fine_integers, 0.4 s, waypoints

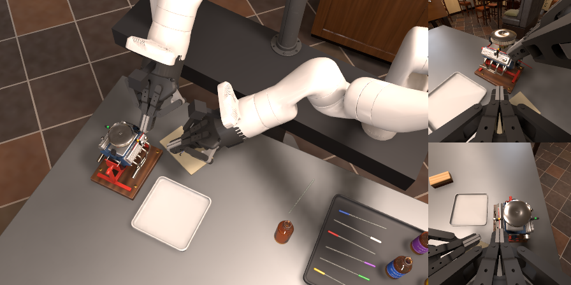R 477 -74 979, 61 5 -79, 8 -100 -1, 0. L 469 -9 929, 50 -67 -55, -80 -60 0, 0. Camera 818 268 1707, -44 -25 -87, -52 85 2
47723,-7427,97872,-29385,-1155,-10127,0,46939,-915,92887,21839,-10918,11849,0

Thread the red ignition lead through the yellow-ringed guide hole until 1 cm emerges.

47722,-7428,97871,-29352,-1138,-10135,1500,46932,-906,92881,21840,-10915,11846,0
